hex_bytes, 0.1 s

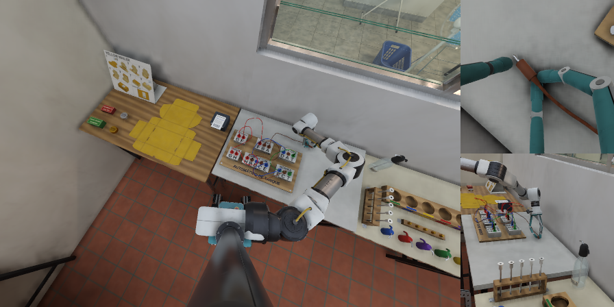R 579 1092 485, 38 91 -15, -84 41 35, 23, tips 0 -40 200, 6 3 199, -6 3 200. Base. Camera 1109, -1 93 36, 100 1 0

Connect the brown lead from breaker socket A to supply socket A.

80080080080083086ADFB800800800800800800800800800800800800
